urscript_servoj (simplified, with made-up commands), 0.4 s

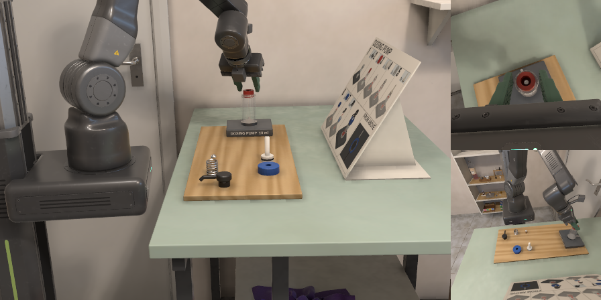R joints -30 27 103 59 28 94, 444 290 144, 24 61 -76, 93 -37 0, 40. Torso joints 491. Camera 279 -1280 475, 6 95 -31, 100 -7 -3
servoj([-0.5300, 0.4790, 1.7930, 1.0303, 0.4883, 1.6386])
rq_move(162)
set_torso([0.491])

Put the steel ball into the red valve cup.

servoj([-0.4315, 0.3467, 1.9354, 1.0438, 0.4965, 1.6093])
rq_move(175)
